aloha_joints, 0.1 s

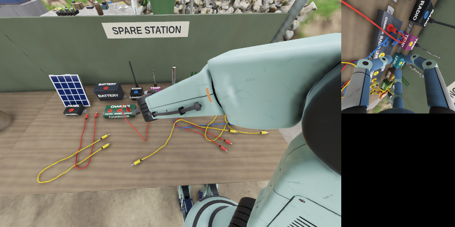R joints -42 6 121 -84 34 116, 452 254 140, 71 1 -71, 70 -13 70, 32, tips 0 -24 146, 21 12 147, -21 12 147. Torso joints 141. Base. Head -3 54. Camera 57 206 582, 58 -3 -81, -5 -100 0
[-0.733, 0.105, 2.115, -1.461, 0.586, 2.026, 0.22, 0.000, -0.024, 0.146, 0.021, 0.012, 0.147, -0.021, 0.012, 0.147, 0.141, 0.000, 0.000, 0.000, -0.050, 0.949]

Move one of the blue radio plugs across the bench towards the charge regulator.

[-0.720, 0.132, 2.021, -1.223, 0.624, 2.047, 0.23, 0.000, -0.024, 0.147, 0.020, 0.012, 0.146, -0.021, 0.012, 0.146, 0.141, 0.000, 0.000, 0.000, -0.052, 0.947]
